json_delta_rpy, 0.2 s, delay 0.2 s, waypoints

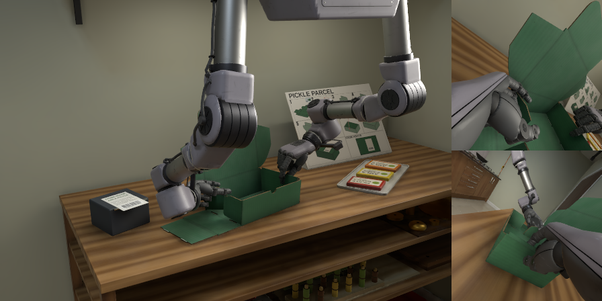R 265 -116 55, 1 38 -93, 2 92 38, 0, tips 13 54 121, 23 71 125, 5 45 61, -12 43 56, -28 40 51. L 283 112 73, -2 -97 -22, -100 0 10, 27, tips 15 -17 124, 23 -75 126, 5 -43 75, -11 -40 66, -27 -38 60. Base. Camera -748 745 525, 81 -52 -27, -54 -84 -3

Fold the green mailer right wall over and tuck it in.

{"right": {"position": {"x": 0.2, "y": -0.9, "z": -1.4}, "rotation": {"roll": 9.6, "pitch": -0.2, "yaw": 0.2}, "thumb": {"thumb_x": 6.9, "thumb_y": 23.9, "thumb_z": -14.9}, "index": {"index_x": -2.0, "index_y": -30.6, "index_z": -12.5}, "middle": {"middle_x": 0.0, "middle_y": -0.4, "middle_z": 2.8}, "ring": {"ring_x": 0.1, "ring_y": -0.5, "ring_z": 0.4}, "little": {"little_x": 0.2, "little_y": -0.4, "little_z": 0.4}}, "left": {"position": {"x": 0.2, "y": -0.1, "z": -0.6}, "rotation": {"roll": 0.0, "pitch": 0.0, "yaw": -0.1}, "thumb": {"thumb_x": 0.1, "thumb_y": 0.3, "thumb_z": 0.6}, "index": {"index_x": 0.0, "index_y": 0.0, "index_z": -1.0}, "middle": {"middle_x": 0.0, "middle_y": -0.3, "middle_z": -0.6}, "ring": {"ring_x": 0.0, "ring_y": 0.3, "ring_z": 0.4}, "little": {"little_x": 0.0, "little_y": 0.0, "little_z": 0.1}}, "base": {"forward": 0.0, "left": 0.2, "turn_left": 0.0}}
